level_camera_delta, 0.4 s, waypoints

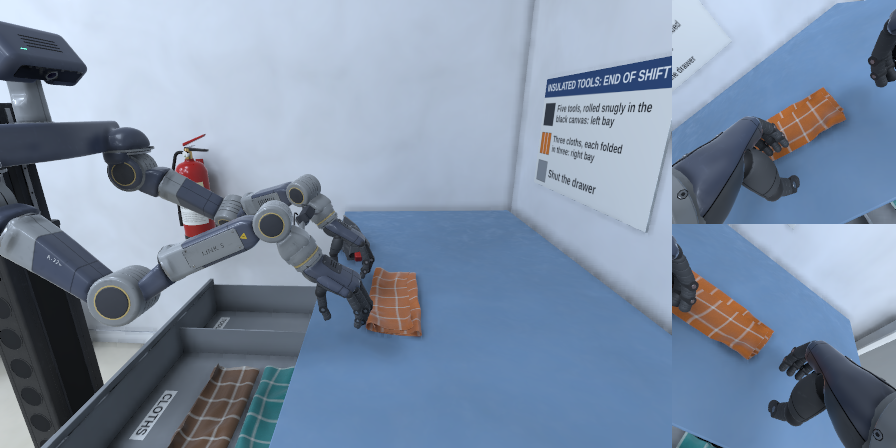R -1 384 623, 1 100 8, 99 0 -12, 46, tips 14 16 124, 21 77 125, 4 78 126, -13 78 121, -27 79 109. L 22 385 819, -1 100 -9, -99 0 12, 45, tips 15 -17 124, 21 -77 125, 4 -77 125, -13 -78 121, -27 -80 109. Base. Camera 1282, -1 30 95, 100 4 0

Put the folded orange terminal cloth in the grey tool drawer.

R500500499500500500501t500500500i500499500m500500500r500500500l500500500 L500500499500500498499t500500500i500500500m500501500r500500500l500500500 B512582488
